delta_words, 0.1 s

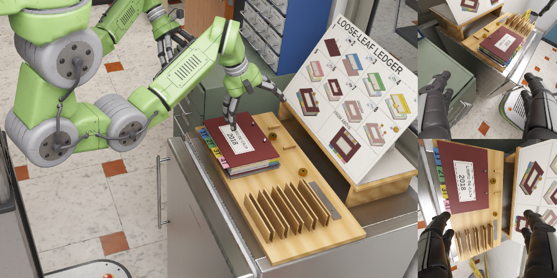R 159 787 1050, 39 91 16, 85 -42 32, 126, tips 19 -74 147, 18 73 147, -18 74 147, -18 -74 147. L -34 842 1360, 55 69 -47, -55 -12 -83, 126, tips 18 74 147, 18 -74 147, -18 -74 147, -18 74 147. Base. Camera 1015, 3 65 76, 100 -5 0

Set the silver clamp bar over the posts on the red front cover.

R left 1 up 1i500500500m500500500r500499500 L left 1 up 1 B505500500
